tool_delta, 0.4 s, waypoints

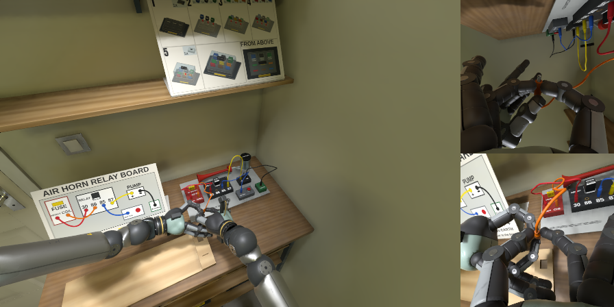R -94 619 400, -56 44 70, 83 30 47, 7, tips 0 -13 145, 23 99 132, 0 11 147, -23 101 130. L -102 643 406, 83 29 47, -42 -24 88, 4, tips 0 13 128, 23 -78 145, 0 -8 131, -23 -78 145. Base. Camera 791, 0 64 77, 100 0 0

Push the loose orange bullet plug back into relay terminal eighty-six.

R500500500500500500493t500519490i500492506m500468482r500490508 L500501500500500500504t500502500i500500500m500498500r500499500 B500500500
